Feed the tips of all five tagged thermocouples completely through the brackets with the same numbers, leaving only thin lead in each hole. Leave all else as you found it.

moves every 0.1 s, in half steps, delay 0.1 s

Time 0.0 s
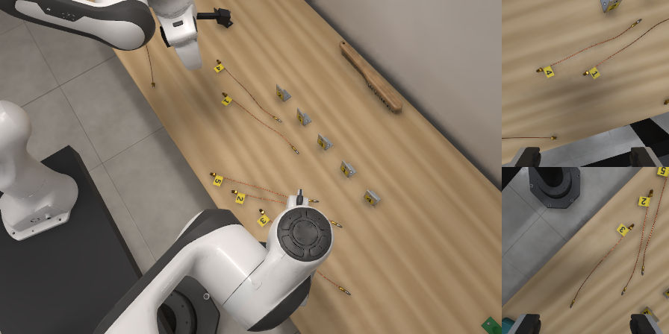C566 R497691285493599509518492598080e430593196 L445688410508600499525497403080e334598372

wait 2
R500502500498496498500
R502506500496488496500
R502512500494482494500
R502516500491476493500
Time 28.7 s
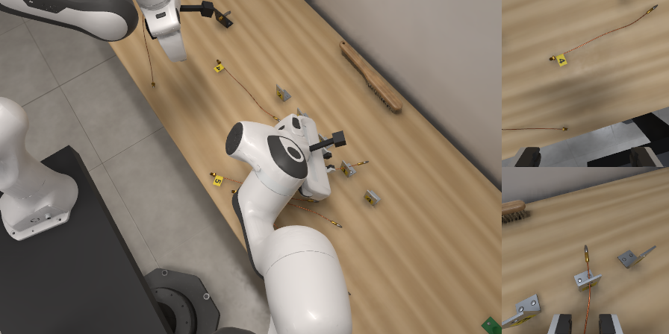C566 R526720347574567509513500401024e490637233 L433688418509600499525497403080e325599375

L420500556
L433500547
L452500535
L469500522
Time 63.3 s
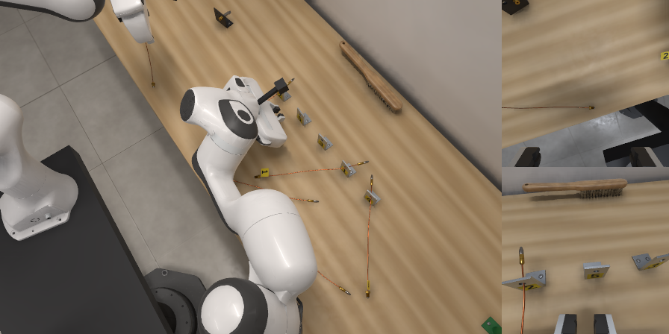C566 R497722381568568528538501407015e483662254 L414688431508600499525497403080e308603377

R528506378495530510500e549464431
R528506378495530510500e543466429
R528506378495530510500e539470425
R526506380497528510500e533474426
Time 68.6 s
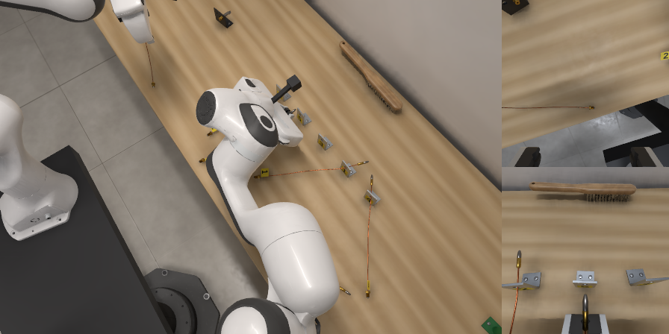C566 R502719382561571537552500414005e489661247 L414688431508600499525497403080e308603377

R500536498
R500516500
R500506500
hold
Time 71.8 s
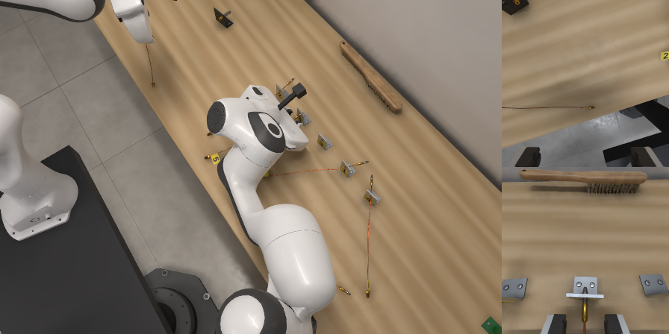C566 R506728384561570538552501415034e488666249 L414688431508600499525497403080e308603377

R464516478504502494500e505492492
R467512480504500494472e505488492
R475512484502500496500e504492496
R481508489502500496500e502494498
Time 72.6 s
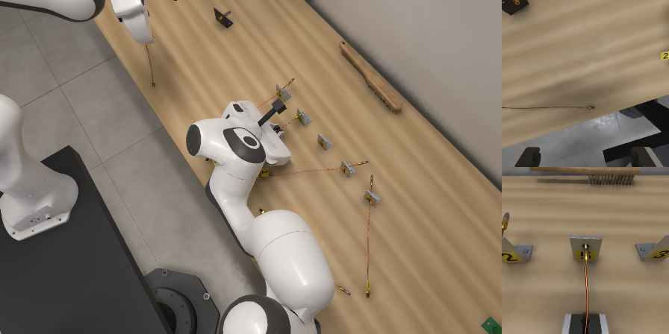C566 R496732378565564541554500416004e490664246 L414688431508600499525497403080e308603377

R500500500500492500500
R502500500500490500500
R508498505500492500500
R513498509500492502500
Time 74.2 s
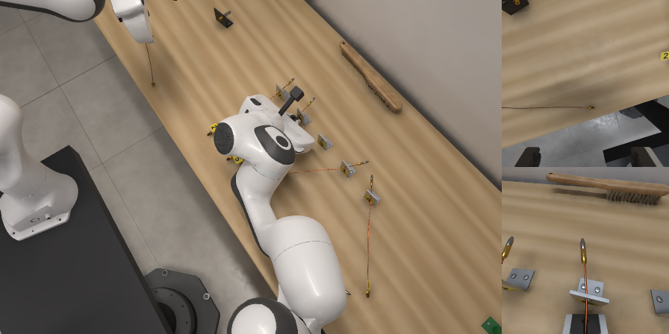C566 R507730384557564552567500426013e492667245 L414688431508600499525497403080e308603377

hold
hold
hold
R498486498500500500493
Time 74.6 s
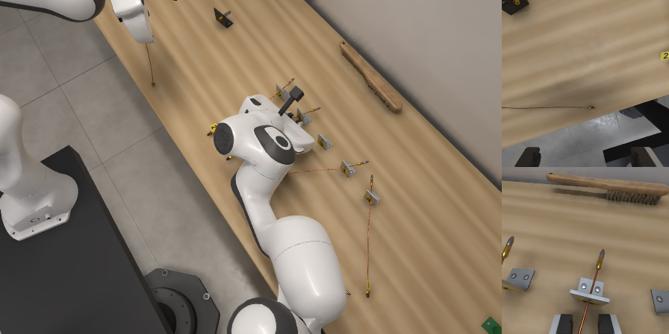C566 R507730384557564552567500426022e492667245 L414688431508600499525497403080e308603377

R495470492
R496460476500506500500
R499464454498516500500e516462469
R511476425498528500500e521458456
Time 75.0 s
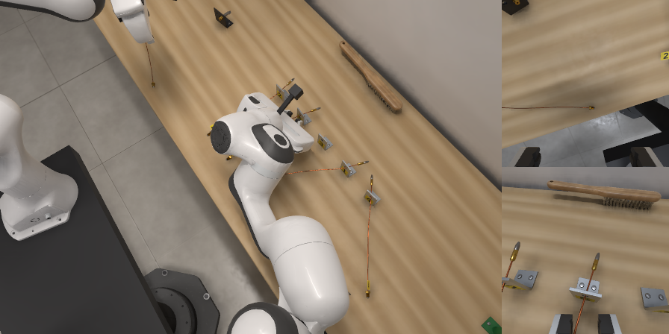C566 R506724382558564551566501425022e493663243 L414688431508600499525497403080e309603377

R517494401498536502500e521456450
R523504388498542502500e519456449
R520504384498544502500e515460451
R522504382496546502500e511462451
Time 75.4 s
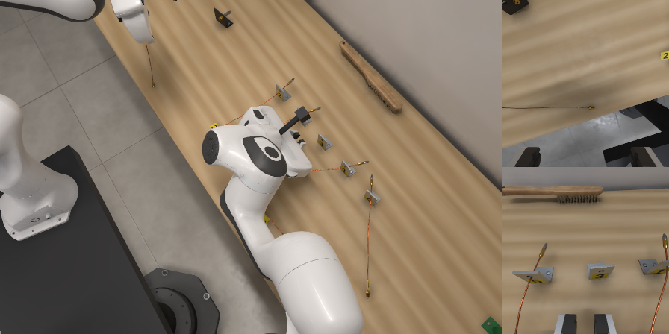C566 R509722362568565535545501410015e498653232 L414688431508600499525497403080e308603377

R522504380496546502500e509466453
R520504382498546502500e509470453
R520504382498546502500e507474453
R522504382496546502500e505476454
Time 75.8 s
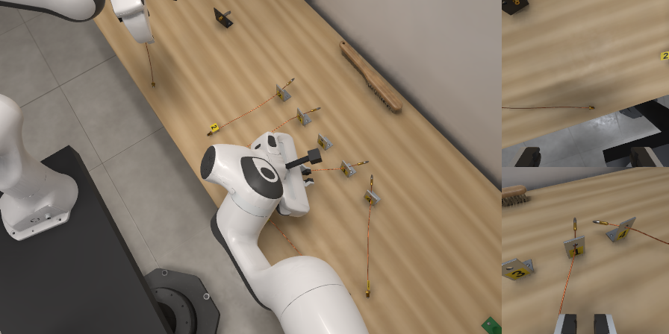C566 R514722336575566510512502401015e500645221 L414688431508600499525497403080e309603377

R520504382496546502500e505480452
R520504380498546502500e505482450
R520504382498546502500e504484446
R518504385498544502500e502486448
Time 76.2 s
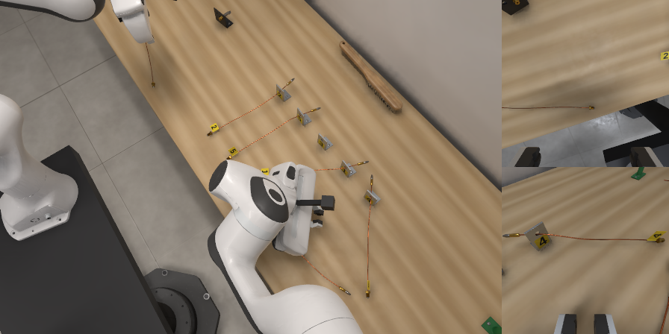C566 R519723310573567485478501402015e502641210 L414688431508600499525497403080e309603377

R517504391498542502500e501488448
R516502407498536502500e501492454
R513502425498530502500e499496462
R508502447498522502500
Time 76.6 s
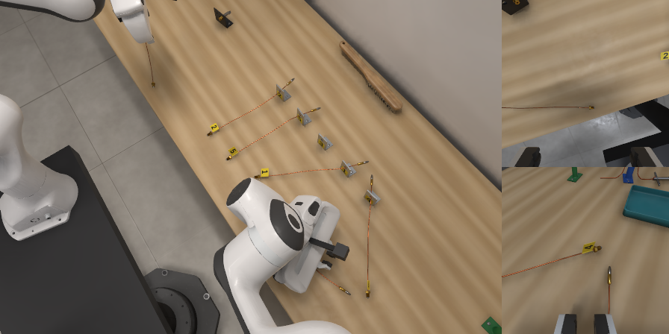C566 R523724286564568464450501413015e502638198 L414688431508600499525497403080e308603377

R504502466500514500500
R501502484
hold
R502500500
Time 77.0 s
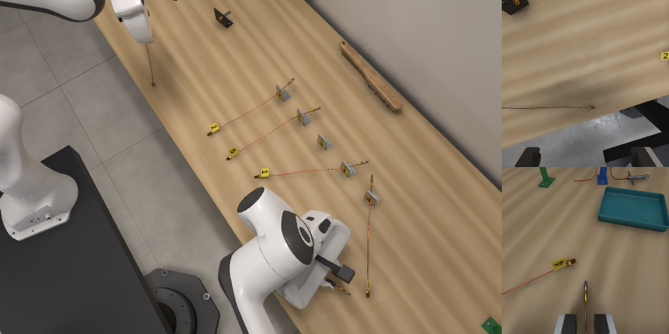C566 R524724278559568457441501419015e502637193 L414688431508600499525497403080e309603377

hold
hold
R506508496
R511520491
R519534485
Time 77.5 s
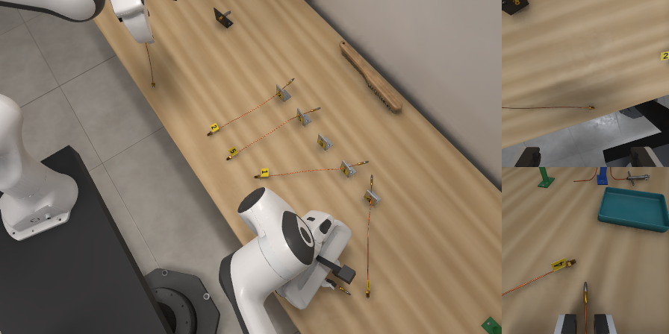C566 R524725277559568457441501419015e502637193 L414688431508600499525497403080e309603377

R521542483500498502500e509520489
R515538487e509522491
R506530494e506516500
R500518500e504508504
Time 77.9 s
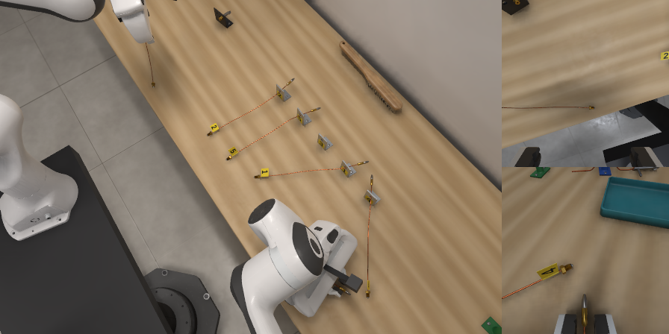C566 R528733274559569457441500419015e504641192 L414688431508600499525497403080e308603377

R500512500e502506504 L500500500
Re502504502
R500504500
hold
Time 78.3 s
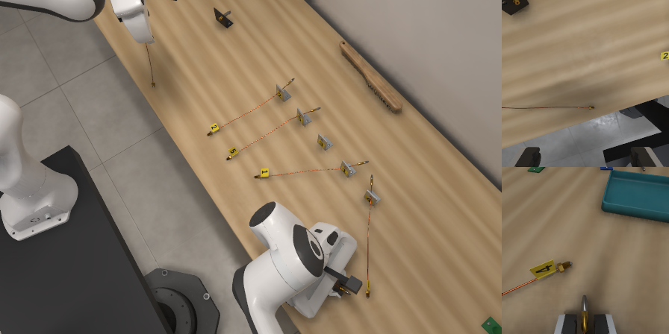C566 R529735274559568457441500419015e504642192 L414688431508600499525497403080e308603377

R500504500500500500485
hold
hold
hold
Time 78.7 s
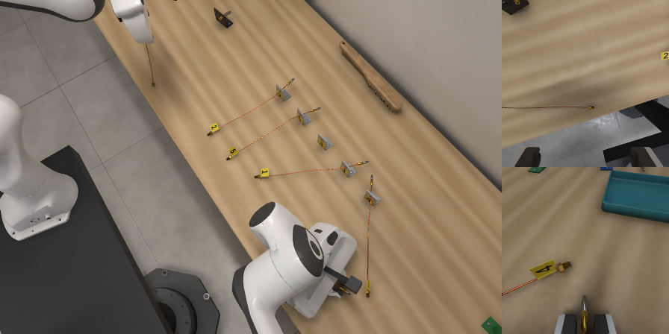C566 R529735274559568457441500419015e504642192 L414688431508600499525497403080e308603377

hold
hold
hold
hold
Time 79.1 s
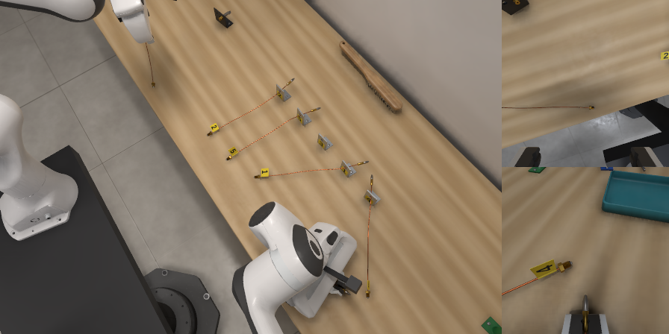C566 R529735274560568457442500419005e504642192 L413688431508600499525497403080e308603377

R500488498
R500466498
R500434500e485470483
R500412502e480464477
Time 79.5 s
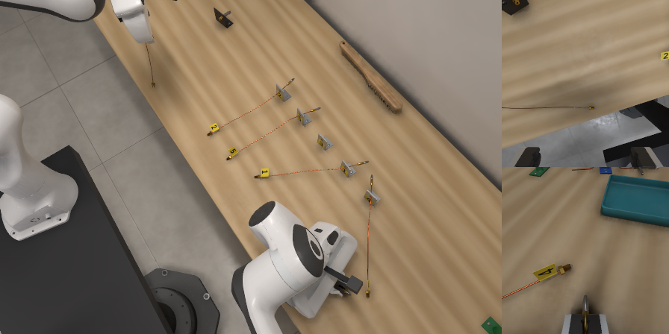C566 R529732274559568458442501419005e503640191 L414688431508600499525497403080e308603377

R500400502e476460478
R499398508498498500500e475460484
R496408532498488500500e480468501
R492426563500480498500e490480523
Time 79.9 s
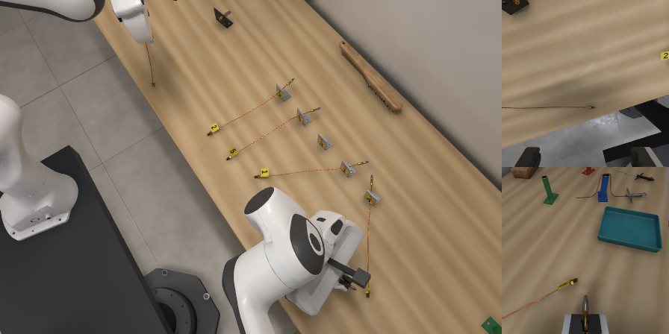C566 R528711275560569458443500418005e498631186 L413688431508600499525497403080e308603377

R486456595500470498500e499494548
R484484615500462500500e506506562
R484498621500460500500e508514566
R482500623502458498500e508520564
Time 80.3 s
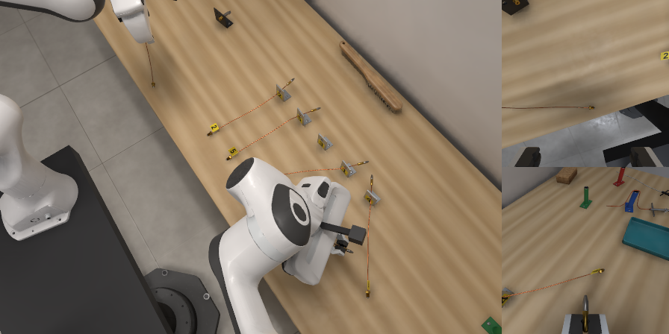C566 R525701297568569474465499406005e498631199 L414688431508600499525497403080e309603377

R480500624502456498500e506522560
R480502624502458500500e504524560 L500500500
R482502623502458500500e502528558
R480500624502456500500e502532558
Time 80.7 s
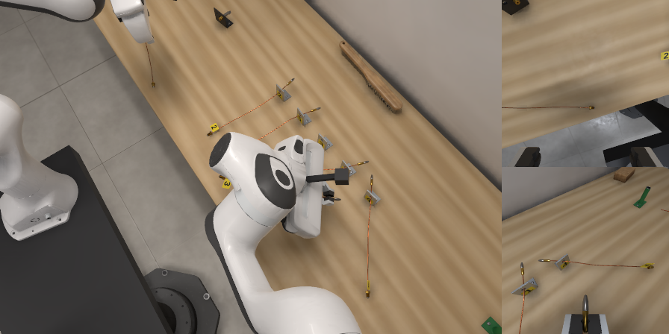C566 R521700321573568493492499400005e499634210 L414688431508600499525497403080e308603377

R480500624502456500500e500534556
R480504622504458500500e496538558
R481520611504462498500e496542556
R484540595504466494500e496546552
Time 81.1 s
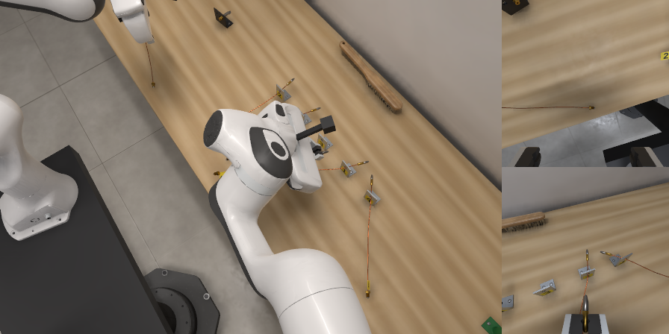C566 R517701348571569516523499403005e498642223 L414688431508600499525497403080e308603377

R490568563505478488500e499544538
R496588528509488485500e500540526
R499588508509494485500e503536518
R500576502505498490500e501532516
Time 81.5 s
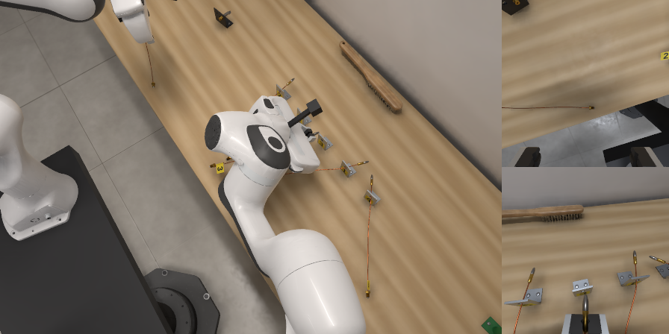C566 R515714363572562530539500408005e497651233 L414688431508600499525497403080e309603377

R498558500502498494500e499524512
R500540498e501516508 L500500500
R500520498500500500500
hold
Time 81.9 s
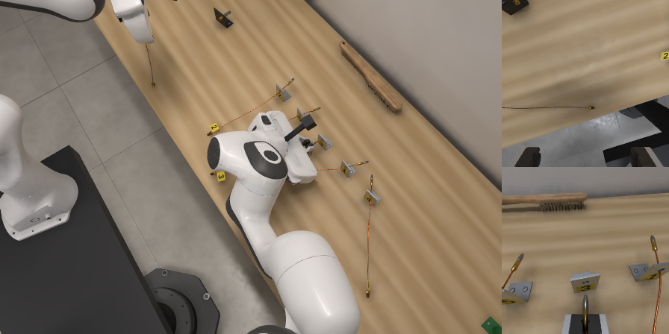C566 R515727363575557533540500408005e497657236 L414688431508600499525497403080e308603377

hold
hold
R502500500
R504498502
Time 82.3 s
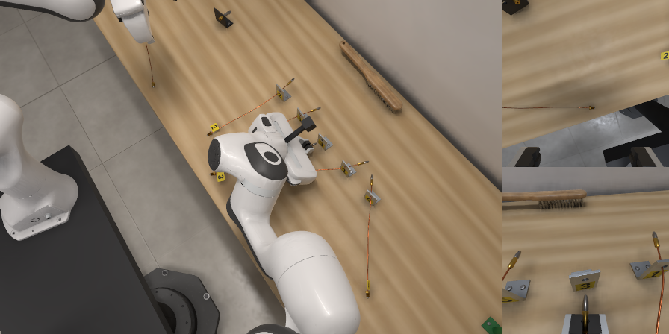C566 R515728363575558533540500408005e497657236 L414688431508600499525497403080e308603377

R508498503500498500500
R510498505500496500500
R510498505
R508498503500498500500
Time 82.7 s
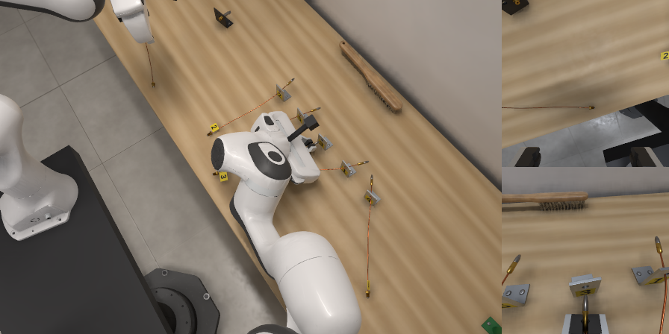C566 R517727364574558534542500409005e497657236 L414688431508600499525497403080e308603377

R508500503
R512500505
R510498505
R508498503
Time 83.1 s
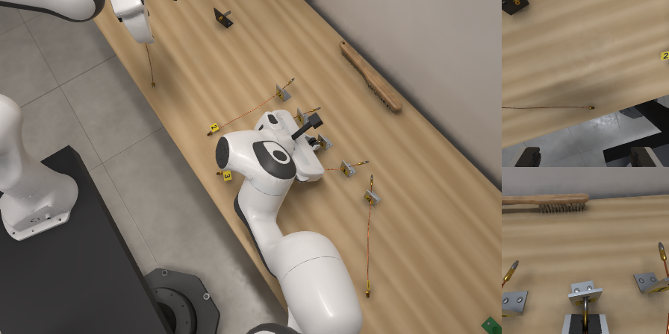C566 R519727365574558534542500409005e497658236 L414688431508600499525497403080e308603377

R508498503500500500530
hold
hold
hold
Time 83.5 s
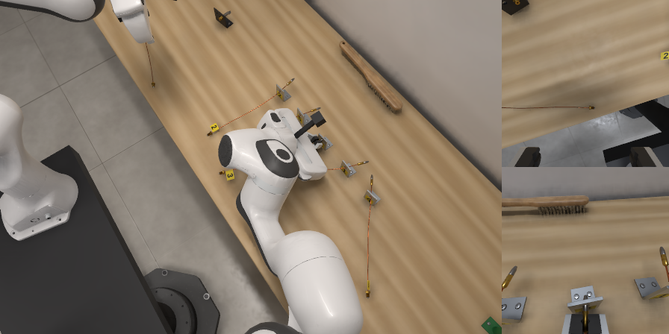C566 R520727365574558534542500409005e497658236 L414688431508600499525497403080e308603377

hold
hold
hold
hold
R494504498498500506500
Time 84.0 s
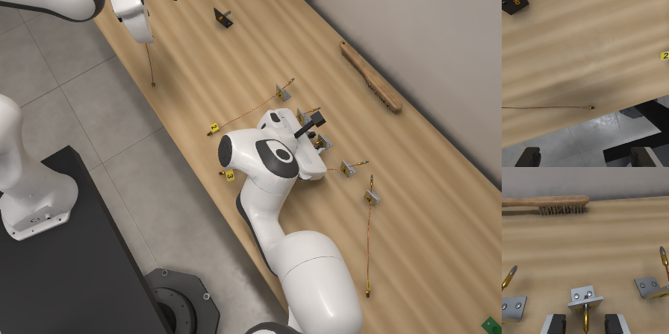C566 R520727365574558534542500409035e497658236 L414688431508600499525497403080e308603377

R486508495495500514500e505508492
R475512488490500525500e509510489
R467516482484500533500e509510489
R463518482482502535500e507512491
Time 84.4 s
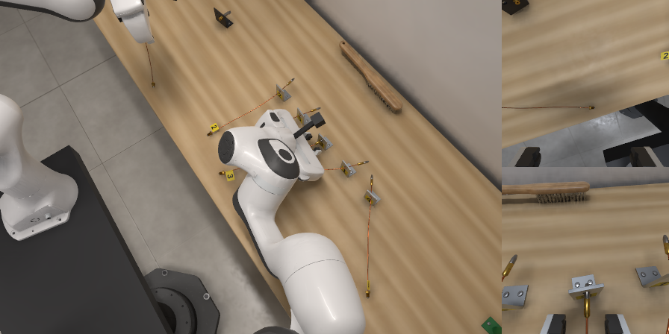C566 R517728364567567532542500409035e498659235 L414688431508600499525497403080e308603377

R463520482484502535471e506516494
R471514486488500529500
R483506491491500519500
R492504497497498508500
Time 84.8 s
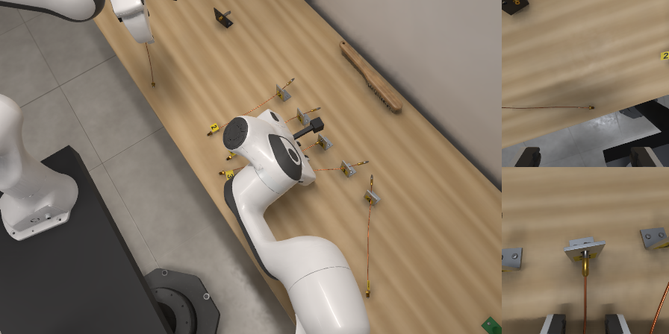C566 R509732360549584523542500409035e499662233 L414688431508600499525497403080e308603377

R498502500500494502500
R502500500500492500500
R498500502500492500500
R498500500500492500500
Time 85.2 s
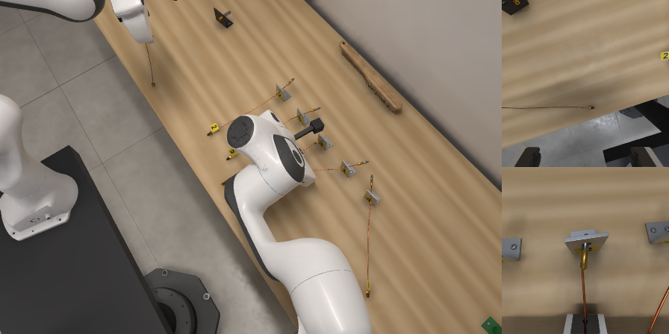C566 R508732360545586523545500411002e500662232 L414688431508600499525497403080e308603377

R502500500500492500500
R508498503500492500500
R514496505500490500500
R520496507500490500500
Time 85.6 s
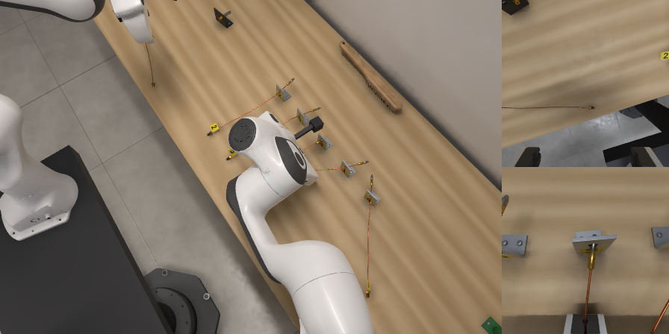C566 R509732360543586526551500414002e500662231 L414688431508600499525497403080e308603377

R523496509500490502500e504512498
R523496510500492502500e502514500
R523496510500494500500e500510502
R523494512
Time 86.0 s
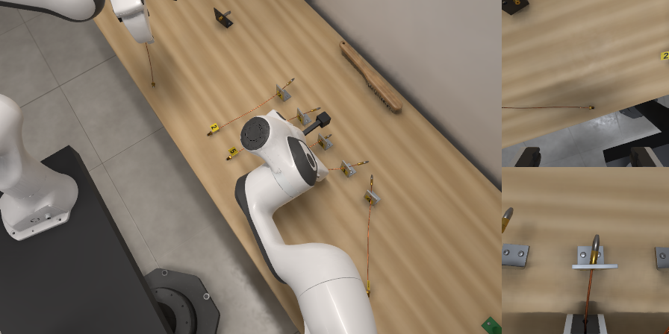C566 R514731362541587528557500418002e501664231 L414688431508600499525497403080e308603377

R521494513500496500500
R523496510500496500500
R518498507502496500520
R510498503
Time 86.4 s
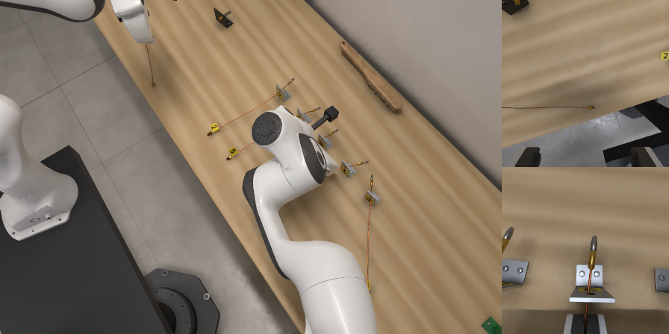C566 R519730365540587529560500420002e500665232 L414688431508600499525497403080e308603377

R504500502
hold
hold
hold
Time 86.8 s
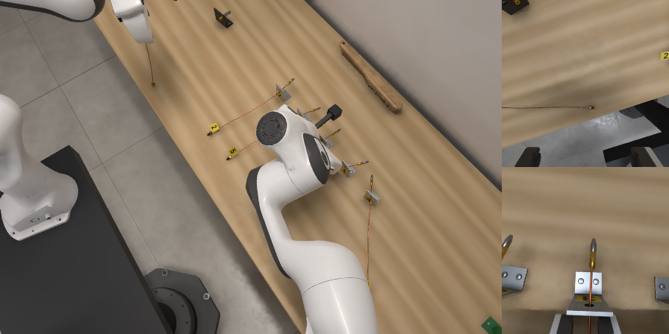C566 R520730365539587531561501420022e500666232 L414688431508600499525497403080e308603377

hold
hold
R498486498500500500540
R492470495500500498540
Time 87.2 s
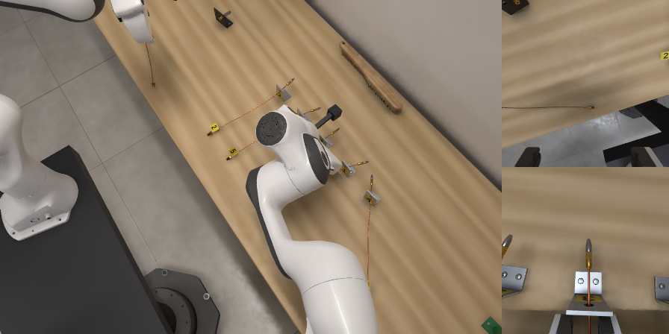C566 R520730365539587531561501420022e500666232 L414688431508600499525497403080e308603377

R481450487502500496540e505472482
R469440480504502494540e508464471
R452434467509504487540e507448461
R433432458513502483540e503434454
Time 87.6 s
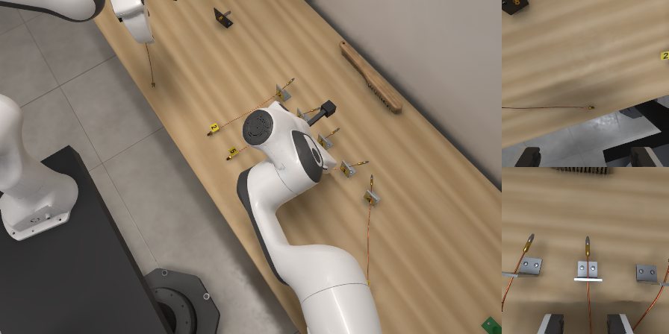C566 R515718361544584533560500420049e501660228 L414688431508600499525497403080e308603377

R427432451515502481520e497430454
R427434451515504479500e489430459
R425434451513504479500e484432465
R425434453513504479500e480436471
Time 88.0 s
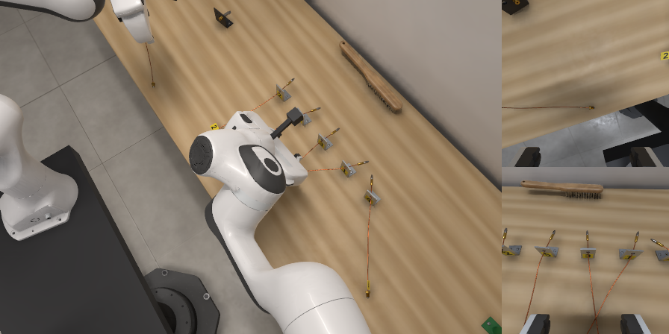C566 R498703351557571541558501418074e501644218 L414688431508600499525497403080e308603377

R435442458511504481500e478446477
R448452465509504483500e479456483
R464466476505504490500
R475478486504502494500
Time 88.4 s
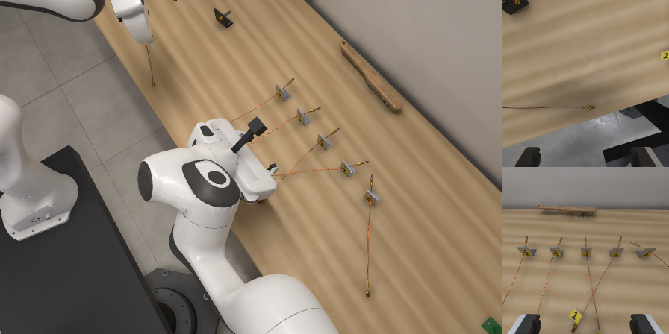C566 R485691342567559545556501417080e497632212 L414688431508600499525497403080e308603377

R489490493
R498496498
hold
hold
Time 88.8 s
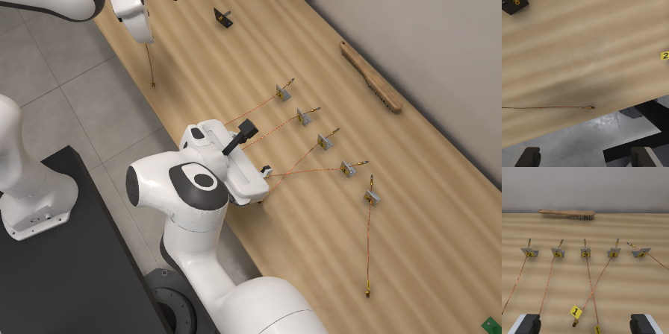C566 R483689340568558545555500417080e495629211 L414688431508600499525497403080e308603377

hold
hold
hold
hold
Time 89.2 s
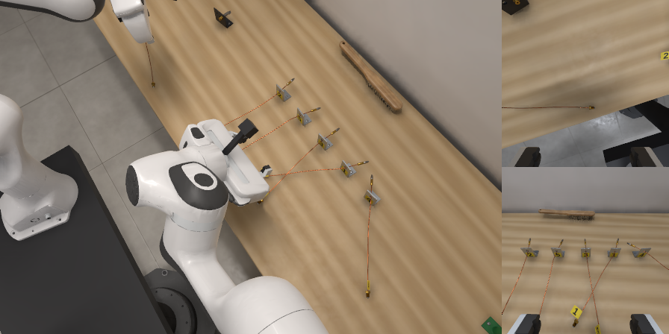C566 R483689340568558545555500417080e495629211 L414688431508600499525497403080e308603377

hold
hold
hold
hold
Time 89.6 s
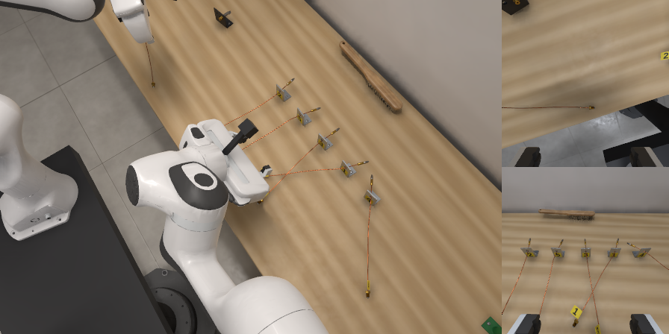C566 R483689340568558545555500417080e495629211 L414688431508600499525497403080e308603377

done
